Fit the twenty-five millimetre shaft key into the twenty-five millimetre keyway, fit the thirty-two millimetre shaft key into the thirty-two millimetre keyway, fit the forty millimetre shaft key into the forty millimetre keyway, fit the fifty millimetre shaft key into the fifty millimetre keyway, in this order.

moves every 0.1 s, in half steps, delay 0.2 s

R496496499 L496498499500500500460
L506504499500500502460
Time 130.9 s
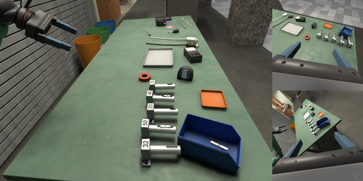C535 R515529233519548586582540459110e475598110 L442544396581556515508516402110e299590380

L521512495497502506460
R498498500 L544526492496504512460
L564542487495504520460
L581552485495504523469
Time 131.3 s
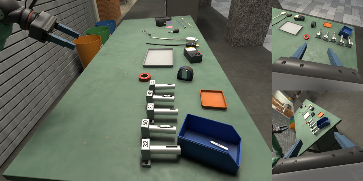C535 R515528233519548586582540459110e475598110 L446546395580559514506515401060e301590381

L583556483495506523500
L585558482495506523500
L585556484494506525500e607492497
L583554483494506525500
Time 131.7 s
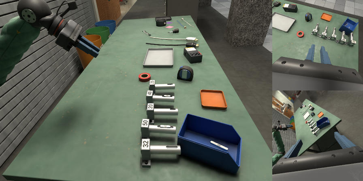C535 R516529233519548586582541459110e475598110 L464559392569572508500511401020e319589383

L583554483495506523500
L583552485497508524500
L583552483497508524500
L583554483497508524500e608478479
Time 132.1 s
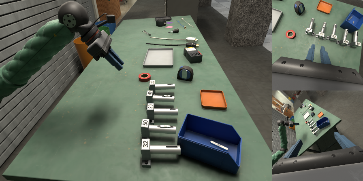C535 R516529233519548586582541459110e474598110 L484572388554584502493506400020e341586382

L585554484499508524500e611476473
L577550485499506524500e605472472
L569544485499506520500
L554532489500506514500
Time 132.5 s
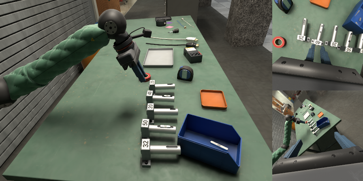C535 R516529233519548586582541459110e474597110 L503584384536593497486502401020e363581378

L533520495501504510500
L514510498
hold
L498496500
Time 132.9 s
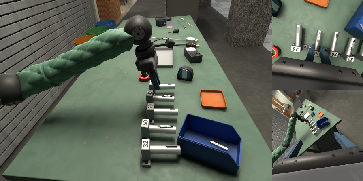C535 R516529233519548586582541459110e475597110 L514592383525597495482500402020e378575374

L498496500500500500500
hold
L504500499
L512504498
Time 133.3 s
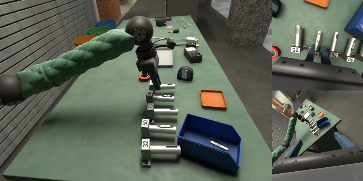C535 R515529233519548586582540459110e475597110 L514592382526597495482500402020e379575373

L523510495
L533518493
L535522493
L525522493
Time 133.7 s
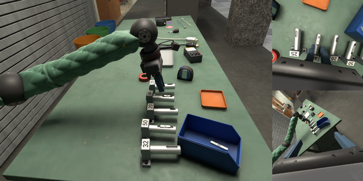C535 R515529233519548586582540459110e475597110 L518594382525597495482500402020e382575372

L513518496
L502512500
L498504500
hold
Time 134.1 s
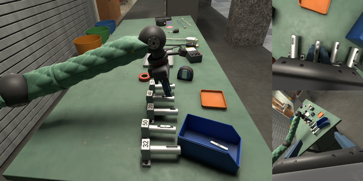C535 R516529233519548586582541459110e475597110 L524599381525597495482500402020e387574369

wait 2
L498498500
L496496499
L494494499
hold
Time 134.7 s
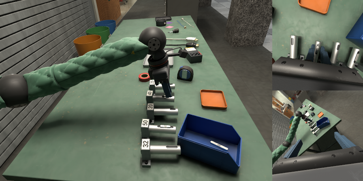C535 R516529233519548586582541459110e475597110 L524600381526597495482500402020e387575369

hold
hold
L498502500
L498506500
L496504499
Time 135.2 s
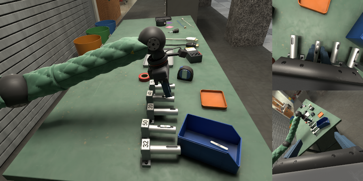C535 R515529233519548586582541459110e475597110 L523600381526597495482500402020e387575369

L496500499
hold
L498496500500500500480
hold
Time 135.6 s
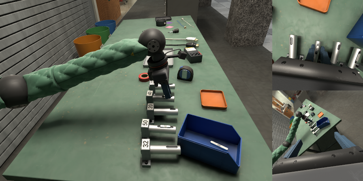C535 R515529233519548586582541459110e475597110 L523601381525597495482500402020e386575369

hold
hold
hold
hold
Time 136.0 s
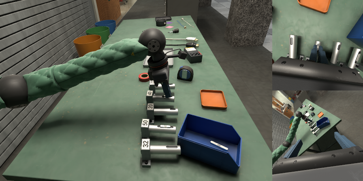C535 R516529233519548586582541459110e475597110 L523601381525597495482500402007e386575369

hold
L496486499e513498492
L500472502500500498500e515492494
L507458519499496492500e514486498
L517452537498492484500
L522464547497490479500
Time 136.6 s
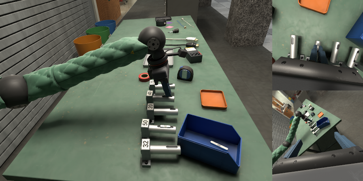C535 R515529233519548586582541459110e475597110 L524599381526596495482500402007e387575369

L522482547497490481500
L517492537498492486500
L511494522501496490500
L503496510
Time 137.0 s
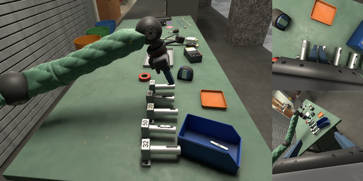C535 R515529233519548586582540459110e475597110 L528592390538592495489499401007e387573370

hold
hold
L501502510
L503510523
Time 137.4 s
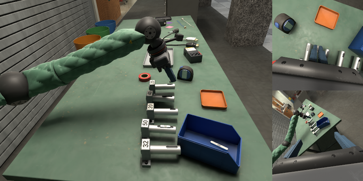C535 R516529233519548586582541459110e475597110 L530592393542591496490500400007e387573370

L501516533
L501520536500498500500
L498520528
L496518516
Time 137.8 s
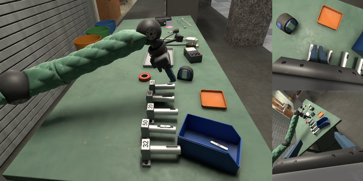C535 R516529233519548586582541459110e475597110 L531594398542591496490500400007e388572370

L493514505
L492510501
L490504499
L490502499
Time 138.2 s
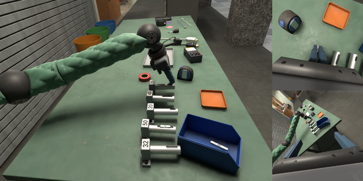C535 R515529233519548586582541459110e474597110 L531599402542591497491500400007e388572370

L490500499500500502500
L492498501499500504500
L494498499500500512500
L496500499501500520500
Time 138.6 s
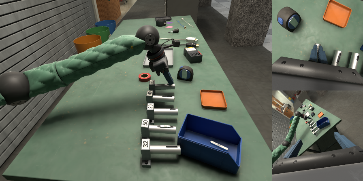C535 R515529233519548586582541459110e475597110 L529600402542591497491501400007e386573370

L496502499501500522500
R496496499 L496502499501500518500
L496504499501500510500
L496504499e523498483
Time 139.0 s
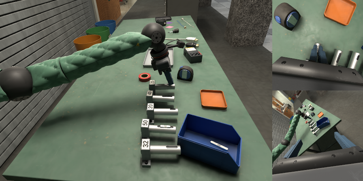C535 R516529233519548586582541459110e474597110 L529601402530595497491500400007e392567369

R496496501 L496502499500500500500
L496500499
hold
hold
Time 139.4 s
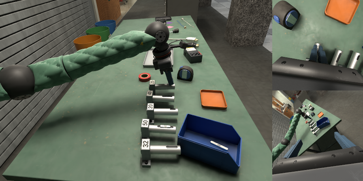C535 R515529233519548586582540459110e475597110 L530601402526597498491500400007e394566368

L496498499
L496498499500500500513
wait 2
L498496500
L498492498
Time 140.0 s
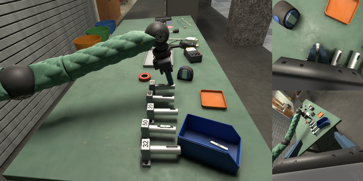C535 R516529233519548586582541459110e475597110 L529601402526597498491500400020e394566368

L498482498
L495470495
L490456472
L484456445500502502500
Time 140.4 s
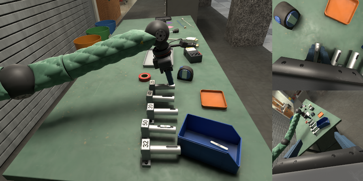C535 R516529233519548586582541459110e475597110 L529599402526597498491500400020e395565368

L478470424499502504500
L476486412501502504500
L475496404501504506500e497534481
L473496403499504506500
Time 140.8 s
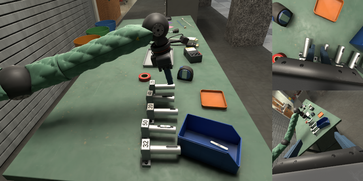C535 R515528233519548586582541459110e475597110 L526592389524597498490500401020e392567370

L473498403499504506500
L475496406499504506500
L475498406499504506500e507526477
L475496406499504506500e506512487
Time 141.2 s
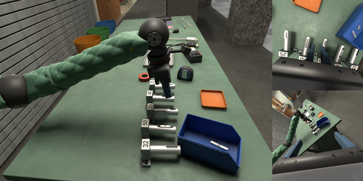C535 R516529233519548586582541459110e475597110 L521592368520598498487501401020e389574368

L477496418e504492503
L481496435499502504500
L484498453
L490496468500502502500
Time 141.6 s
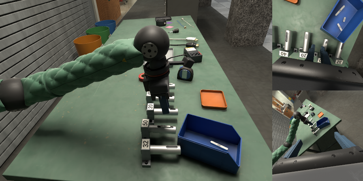C535 R516529233519548586582541459110e475597110 L516592349517599498485501401020e388577367

hold
hold
L496498499
hold
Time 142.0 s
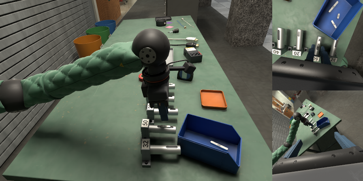C535 R515529233519548586582541459110e475597110 L515592343515599498484500401020e388578366

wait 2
L498504498499500494500
L501514496497500490500
L499526496498500488500
L499528494498500486500
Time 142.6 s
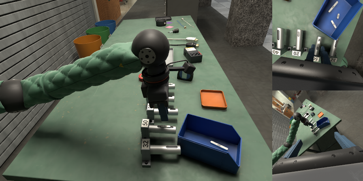C535 R516529233519548586582541459110e475597110 L515592343517599497484500401020e387578366

L499524496
L498514500
L498506500
hold
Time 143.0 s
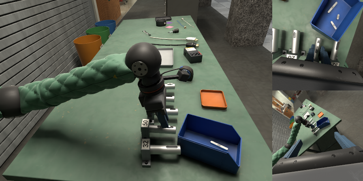C535 R515528233519548586582540459110e475597110 L515599342525597496484500401020e383584365

hold
hold
L498500500
L498504500
hold
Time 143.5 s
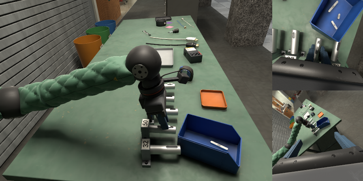C535 R515529233519548586582541459110e475597110 L515600342525597496484500401020e382584365

L496500499
L496498499500500498480
hold
hold
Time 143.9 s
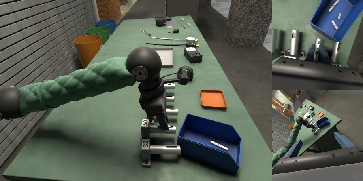C535 R515529233519548586582541459110e475597110 L515601342525597496484500401020e382585365

hold
L498496500
L498486500
L498474498500500502500
L500462486501496510500
